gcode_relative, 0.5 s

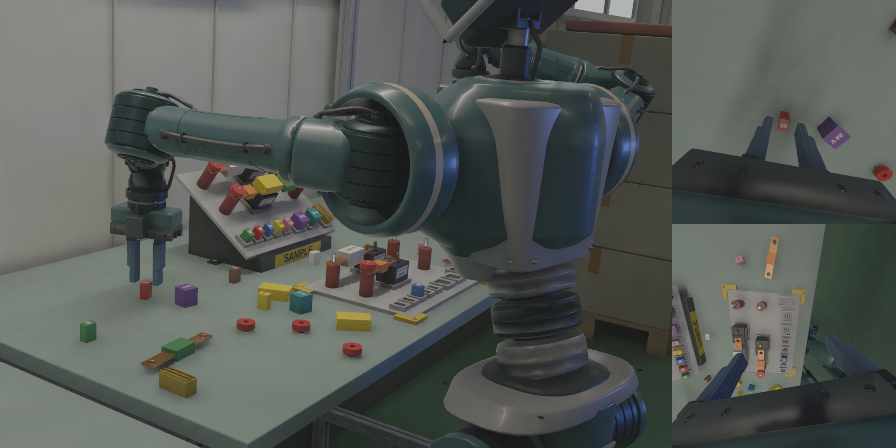R 348 -315 261, 0 0 -100, -85 -53 0, 110. L 572 223 40, 0 0 -100, -84 -55 0, 32. Base. Camera -612 906 480, 71 -67 -24, -67 -74 7

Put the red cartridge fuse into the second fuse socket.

T2 G91 G1 X-0.5 Y1.1 Z-13.6 A0.0 B0.1 C1.0 S32.0
